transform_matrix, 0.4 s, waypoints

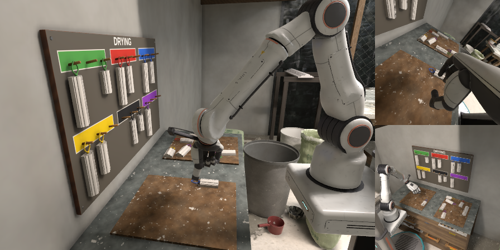R 535 -42 918, 15 -2 -99, -10 -99 1, 32, tips 22 29 160, 22 104 162, 9 62 105, -14 58 94, -30 55 85. Base. Camera 490 741 1382, 9 -94 -32, -100 -9 -1
matrix: 0.983 -0.105 0.150 0.535 -0.103 -0.994 -0.023 -0.042 0.151 0.007 -0.988 0.918; gripper: 0.032; thumb: 0.022 0.029 0.160; index: 0.022 0.104 0.162; middle: 0.009 0.062 0.105; ring: -0.014 0.058 0.094; little: -0.030 0.055 0.085
base: 0.000 0.000 0.000

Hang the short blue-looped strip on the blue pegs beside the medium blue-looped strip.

matrix: 0.995 -0.102 -0.014 0.504 -0.102 -0.995 -0.005 -0.050 -0.013 0.007 -1.000 0.863; gripper: 0.033; middle: 0.009 0.062 0.104; ring: -0.014 0.058 0.093; little: -0.029 0.055 0.085
